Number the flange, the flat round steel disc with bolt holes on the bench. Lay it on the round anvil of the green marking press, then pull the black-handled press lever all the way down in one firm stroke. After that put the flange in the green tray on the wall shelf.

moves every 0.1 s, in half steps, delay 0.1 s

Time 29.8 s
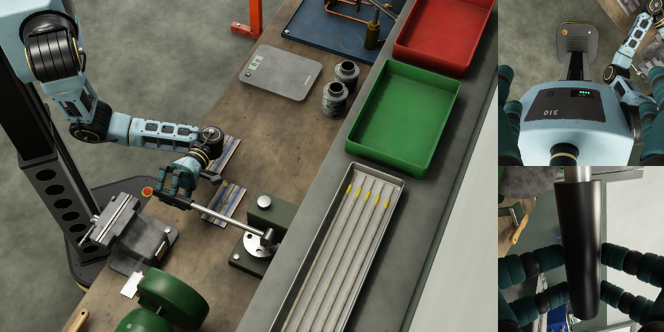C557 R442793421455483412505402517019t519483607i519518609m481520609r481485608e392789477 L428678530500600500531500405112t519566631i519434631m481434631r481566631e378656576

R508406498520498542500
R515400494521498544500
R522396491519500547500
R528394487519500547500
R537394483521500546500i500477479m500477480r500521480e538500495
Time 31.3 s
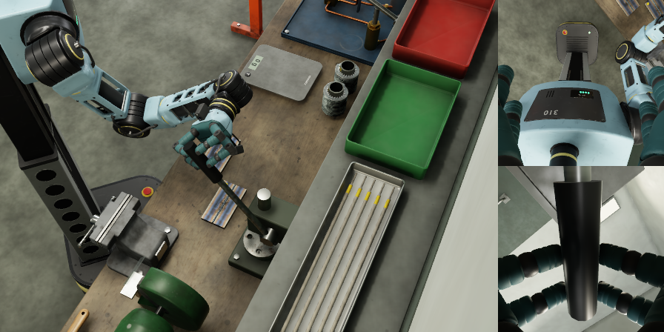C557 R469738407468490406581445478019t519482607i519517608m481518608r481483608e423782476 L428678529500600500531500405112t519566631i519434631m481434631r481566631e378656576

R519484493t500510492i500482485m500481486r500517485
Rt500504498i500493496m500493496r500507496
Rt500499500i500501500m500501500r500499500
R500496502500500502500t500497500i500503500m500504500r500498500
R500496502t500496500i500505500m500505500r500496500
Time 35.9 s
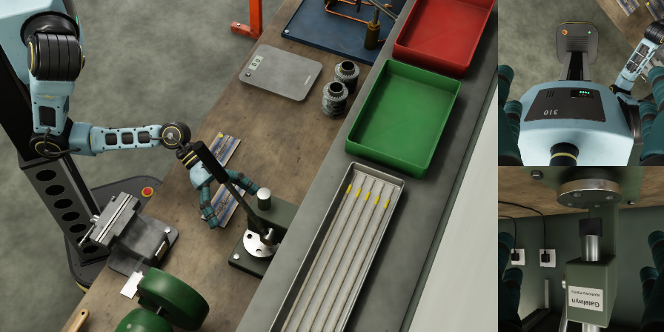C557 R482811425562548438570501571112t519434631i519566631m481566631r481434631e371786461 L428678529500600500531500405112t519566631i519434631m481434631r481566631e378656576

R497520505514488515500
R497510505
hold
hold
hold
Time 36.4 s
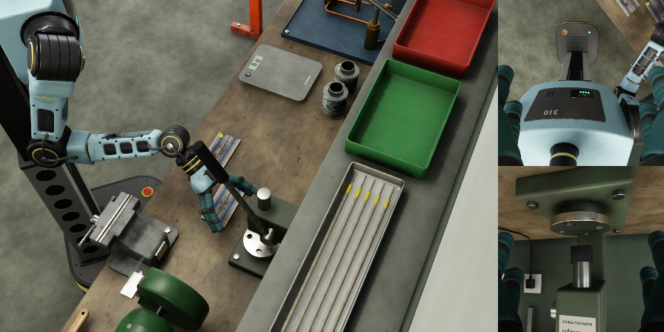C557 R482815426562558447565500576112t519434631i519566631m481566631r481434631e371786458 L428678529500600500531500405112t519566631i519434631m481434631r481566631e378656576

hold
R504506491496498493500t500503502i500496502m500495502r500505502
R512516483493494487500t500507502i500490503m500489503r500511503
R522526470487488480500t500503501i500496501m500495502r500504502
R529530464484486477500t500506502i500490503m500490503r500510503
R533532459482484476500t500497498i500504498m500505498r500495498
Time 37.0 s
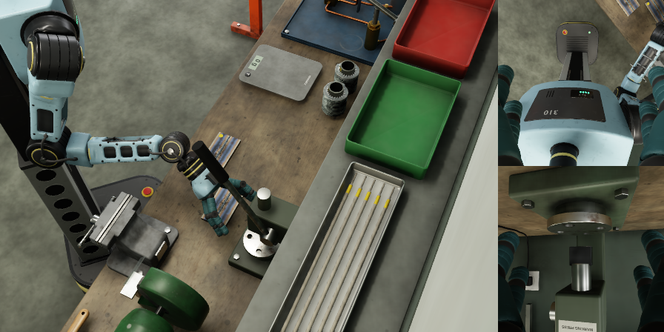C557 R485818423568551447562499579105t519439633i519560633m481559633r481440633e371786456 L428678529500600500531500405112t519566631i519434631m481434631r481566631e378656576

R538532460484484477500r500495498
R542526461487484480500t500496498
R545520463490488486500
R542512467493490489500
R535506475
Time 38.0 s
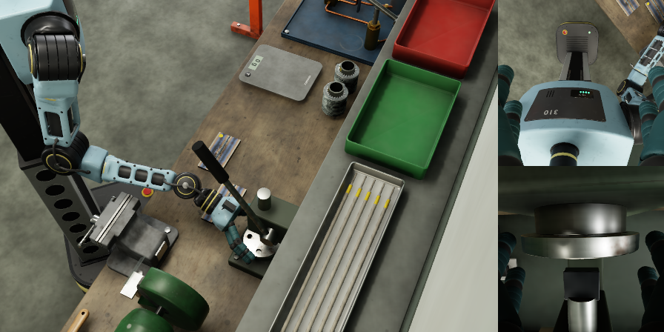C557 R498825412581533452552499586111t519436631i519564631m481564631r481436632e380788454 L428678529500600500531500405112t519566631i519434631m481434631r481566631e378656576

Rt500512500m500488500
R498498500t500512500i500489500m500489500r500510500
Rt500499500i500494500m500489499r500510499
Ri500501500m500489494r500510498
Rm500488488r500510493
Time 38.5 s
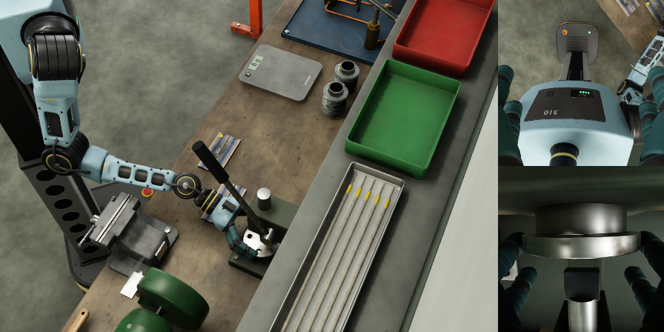C557 R498825411581533452552499586092t519446631i519554631m481548631r481451631e381788454 L428678529500600500531500405112t519566631i519434631m481434631r481566631e378656576

Rm500483482r500513486
Ri500501500m500486485r500516483
Rm500489489r500513485
Rm500496495r500509490
Rm500498497r500504495
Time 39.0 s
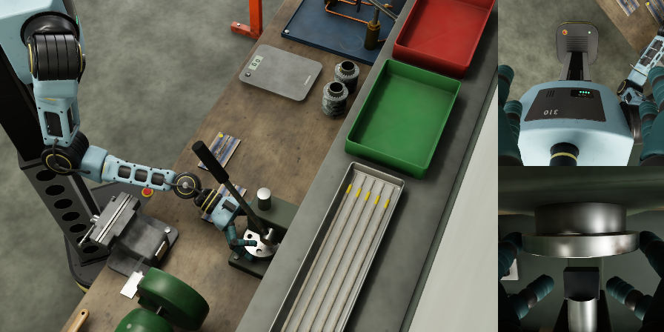C557 R498825411581533452552499586094t519445631i519555631m481528612r481471614e381788453 L428678529500600500531500405112t519566631i519434631m481434631r481566631e378656576

Rt500505501i500492501m500496499r500503499
Rt500517501i500474501m500488495r500512496
Rt500506500i500495500m500500499r500500499
Rt500510501i500485501m500494497r500507496
Rt500520501i500467499m500490494r500511493
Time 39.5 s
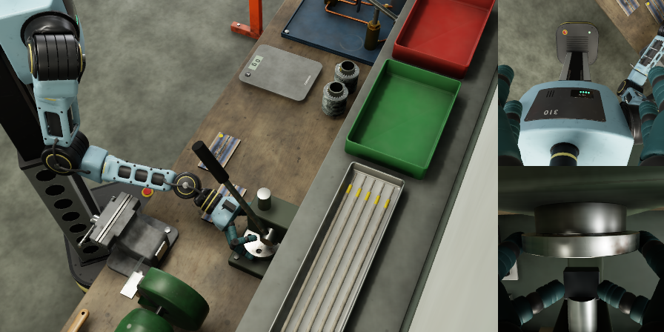C557 R498825411581533452552499586090t519447631i519553631m481521609r481478610e381788453 L428678529500600500531500405112t519566631i519434631m481434631r481566631e378656576

Rt500529499i500454495m500483489r500517489
Rm500487491r500513492
Rt500533497i500451491m500492494r500508494
Rm500497499r500502499
Rt500532497m500499500
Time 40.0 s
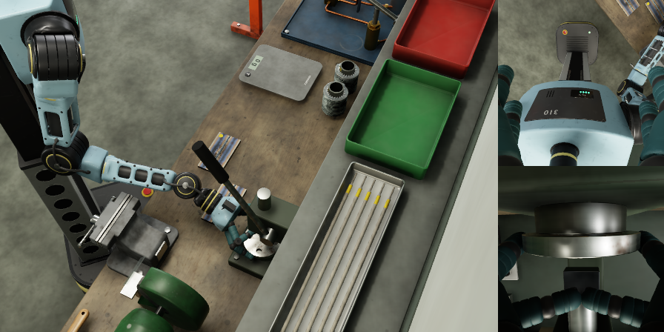C557 R498825411581533452552499586087t519449631i519553631m481507601r481493601e381788453 L428678529500600500531500405112t519566631i519434631m481434631r481566631e378656576

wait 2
R479488515501500504500
R458476531502500508500
R441462553503502514500
R436448569506504517500
R440428586509506522500
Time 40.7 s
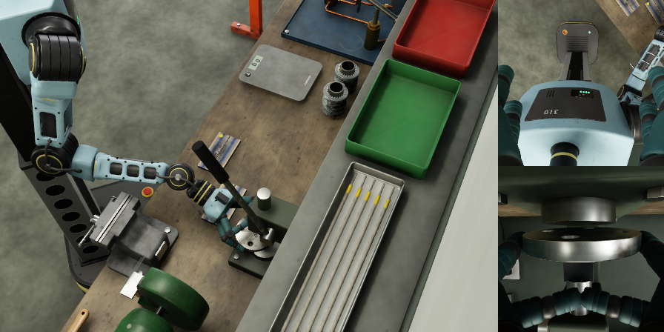C557 R490821418578540451553501585087t519449631i519553631m481507601r481493601e372786452 L429678529500600500531500405112t519566631i519434631m481434631r481566631e378656576

R457412595512506524500
R492396586513506521500
R527388570512504516500
R559384550511502510500
R578386535510500506500
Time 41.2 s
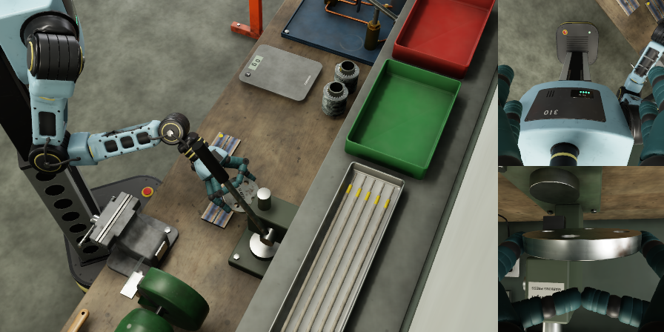C557 R490801434569554452556502583087t519449631i519553631m481507601r481493601e377787454 L428678529500600500531500405112t519566631i519434631m481434631r481566631e378656576

R586384525509498504500
R587384520507498502500
R580380518506498501500
R576376515504498501500
R569372512504498501500
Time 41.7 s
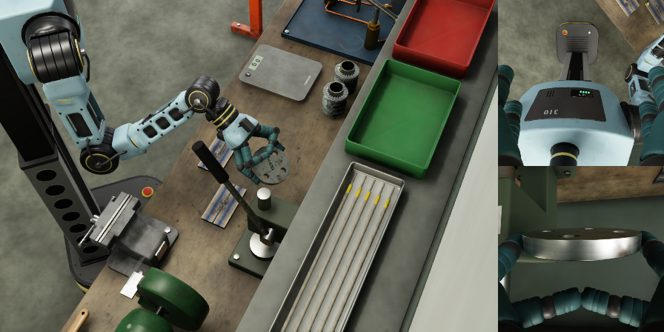C557 R508777439568559456555499583087t519449631i519553631m481507601r481493601e408788455 L428678529500600500531500405112t519566631i519434631m481434631r481566631e378656576

R564368509505498503500
R557366505505496503500
R549362501
R539358499502494501500
R532356496500494502500
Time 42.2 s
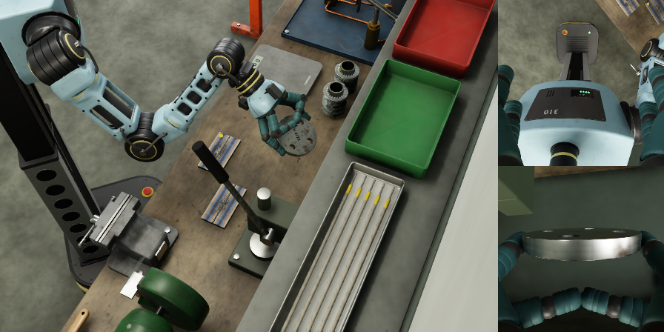C557 R521750439567562459554498584087t519449631i519553631m481507601r481493601e435775455 L429678529500600500531500405112t519566631i519434631m481434631r481566631e377656576

R523354494500494502500i501451491
R519354491498494500500
R514354489498494500500
R515354484498494500500
R523360476498494500500
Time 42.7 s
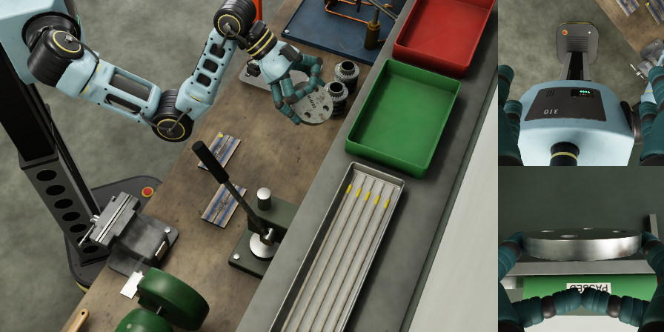C557 R527721437567564462550500587087t519449631i519553631m481507601r481493601e453752454 L428678529500600500531500405112t519566631i519434631m481434631r481566631e377656577

R535368467498492499500i501451492
R557386454497492495500
R577408443496494491500
R595438432495496489500
R603464430495496487500i501451492
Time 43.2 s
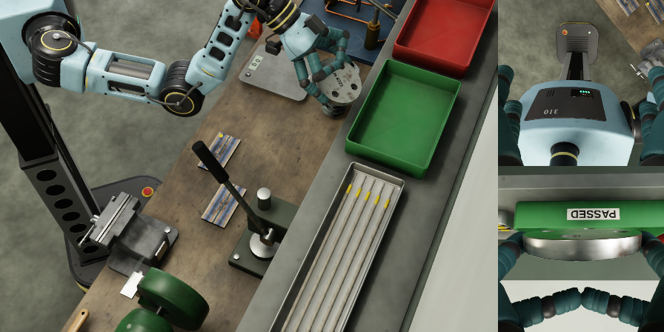C557 R541699426570562463546501589087t519449631i519553631m481507601r481493601e460728452 L428678529500600500531500405112t519566631i519434631m481434631r481566631e377656577

R601486433495498489500i501451492
R593502441495498489500i501451492
R576514455i501452492
R556520468i501452492
R531516484i501452492
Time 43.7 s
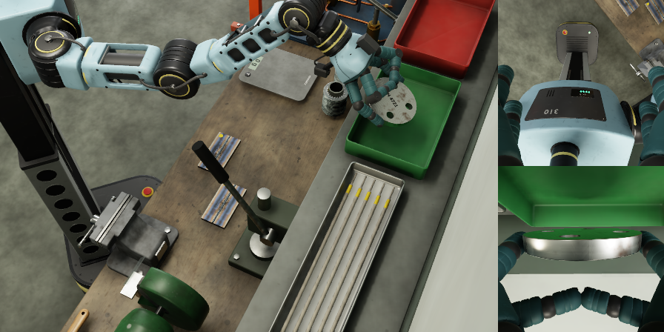C557 R561700413573558463545500589087t519449631i519553631m481507601r481493601e459712450 L429678529500600500531500405112t519566631i519434631m481434631r481566631e377656577

R511508495i501451492
Ri502451492
Ri502451492
Ri502452492
R493496504500500498500i502452492
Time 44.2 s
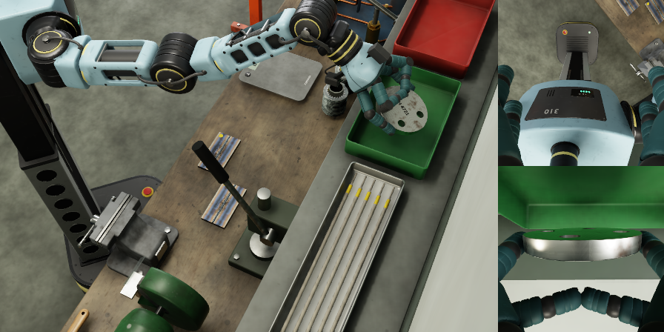C557 R563702412573557463545500589087t519449631i519553631m481507601r481493601e459710450 L428678529500600500531500405112t519566631i519434631m481434631r481566631e377656577

Ri502452492
Ri502452492
R491494504i502451492
Ri502451492
Ri502452492
R495504503i502452492
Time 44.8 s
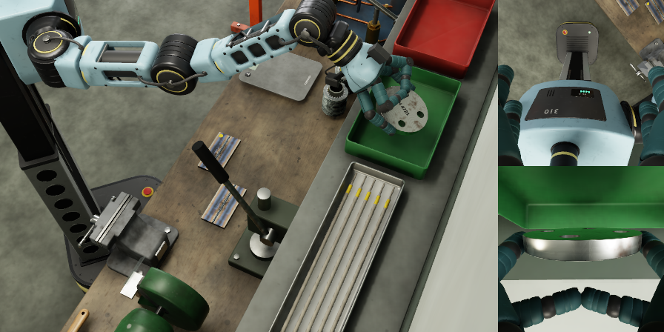C557 R563702412574556463545500589087t519449631i519553631m481507601r481493601e459711450 L429678529500600500531500405112t519566631i519434631m481434631r481566631e377656577

R500522500i502452492
R505540497i502452492
R509550494i502451492
R507548494i502451492
R503540497i502452492
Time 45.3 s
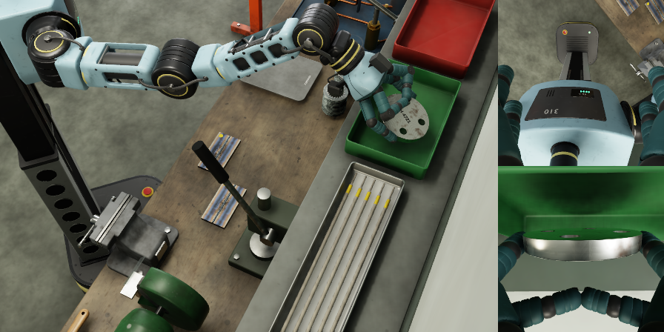C557 R566709411574556462545500589087t519449631i519553631m481507601r481493601e459716449 L429678529500600500531500405112t519566631i519434631m481434631r481566631e377656577

R497530503i502452492
R491522504i502452492
R489516505i502452492
Ri502452492
Ri502451492
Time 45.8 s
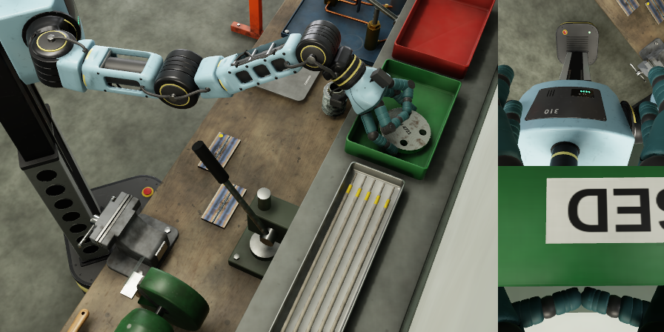C557 R566716411574556462545500589087t519450631i519553631m481507601r481493601e459722448 L428678529500600500531500405112t519566631i519434631m481434631r481566631e377656577

Ri502451492
Ri502451492
Ri502451492
R493498504t500524499i502463497
Rt500508501i501487501
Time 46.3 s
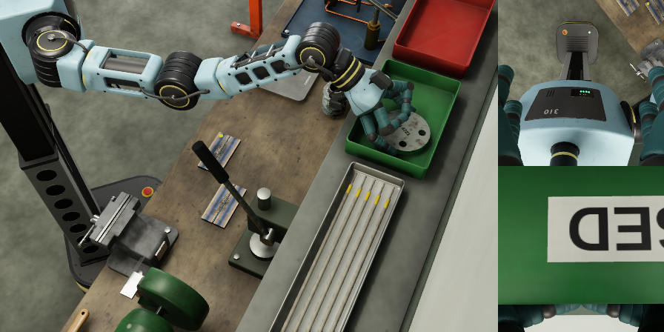C557 R566716411574556462545500589088t519450631i519553631m481507601r481493601e459722448 L428678529500600500531500405112t519566631i519434631m481434631r481566631e377656577

Rt500499500i500501500m500501500r500499500
Rt500497500i500503500m500503500r500497500
Rt500495500i500504501m500505501r500495501
Rt500484499i500512500m500523517r500478517
Rt500486500i500510500m500541529r500459529
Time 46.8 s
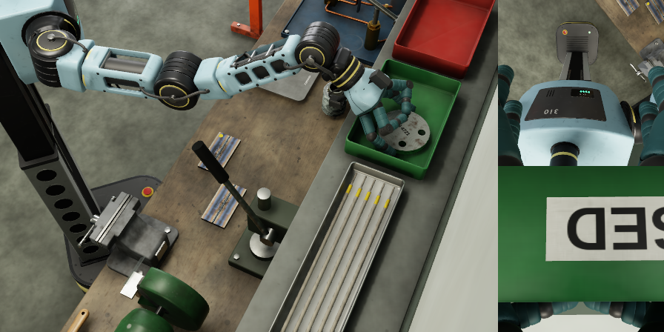C557 R566716411574556463545500589101t519442631i519560631m481513605r481487605e459722448 L428678529500600500531500405112t519566631i519434631m481434631r481566631e377656577

Rt500491500i500507500m500542527r500458527
Rt500499501m500536515r500464515
Rt500504501m500521504r500479504
Rt500505500i500497500
Ri500495500
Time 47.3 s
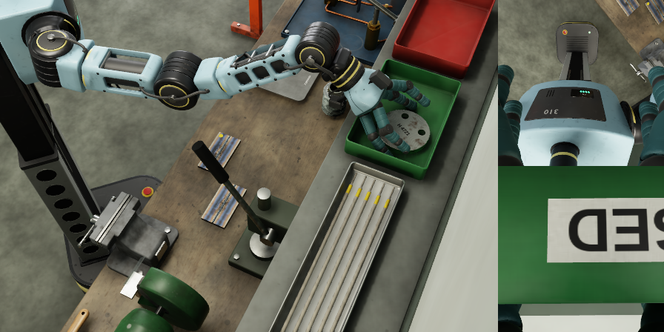C557 R566716411574556463545500589112t519436631i519566631m481560631r481440631e459722448 L428678529500600500531500405112t519566631i519434631m481434631r481566631e377656577

Rt500504502i500490503m500492502r500508502
Rt500511503i500480504m500480503r500520503
R495494503t500500499i500499499m500502499r500498499
R489478505t500498498i500504498
R481456509i500508497
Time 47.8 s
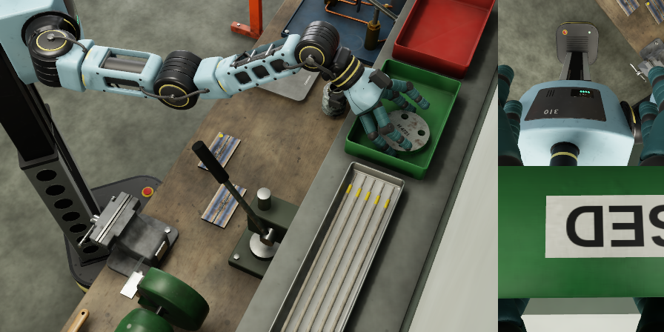C557 R566715411574556463545500589101t519441632i519558632m481556632r481444632e459721448 L428678529500600500531500405112t519566631i519434631m481434631r481566631e377656577

R471434515i500504498
R459422526t500495500i500506499m500507499r500493499
R440424541m500505500
R425432557i500504500m500504500r500496500e505526519 Le503500497
R415446566
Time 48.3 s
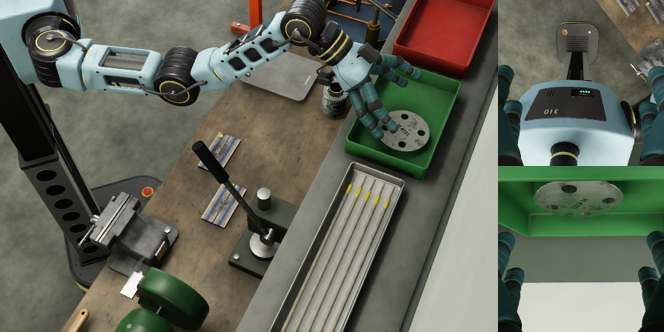C557 R557701417574556463545500589112t519434631i519566631m481566631r481434631e460721450 L428678529500600500531500405112t519566631i519434631m481434631r481566631e377656577

R413456568
R422466562
R436474550500502502500
R458482533
hold
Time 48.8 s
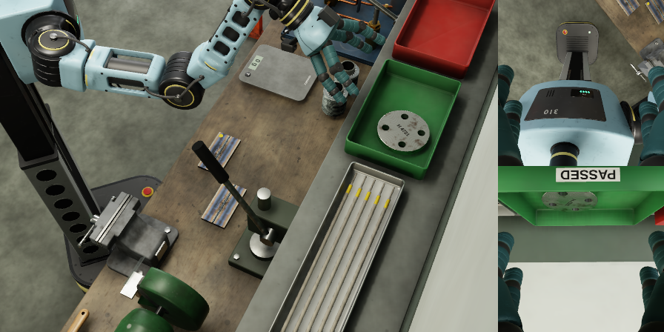C557 R542694429574556462546500589112t519434631i519566631m481566631r481434631e460727453 L428678529500600500531500405112t519566631i519434631m481434631r481566631e377656576

R489496507
hold
hold
hold
hold
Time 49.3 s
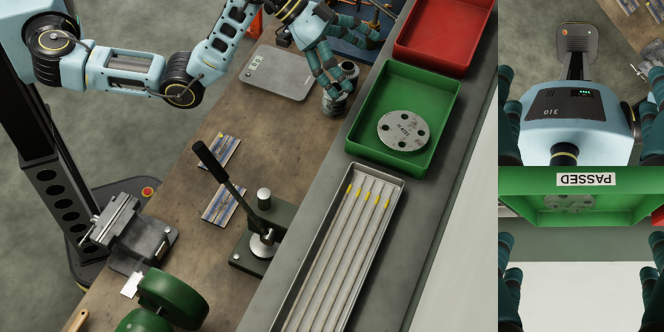C557 R541694429573556462546500589112t519434631i519566631m481566631r481434631e460727454 L428678529500600500531500405112t519566631i519434631m481434631r481566631e377656576

hold
hold
hold
hold
hold
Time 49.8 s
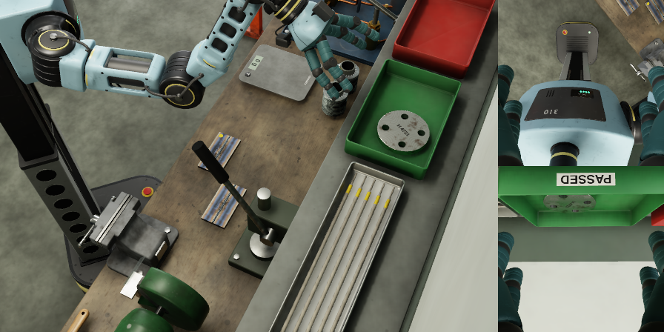C557 R541694429573556462546500589112t519434631i519566631m481566631r481434631e460727454 L428678529500600500531500405112t519566631i519434631m481434631r481566631e377656576

done
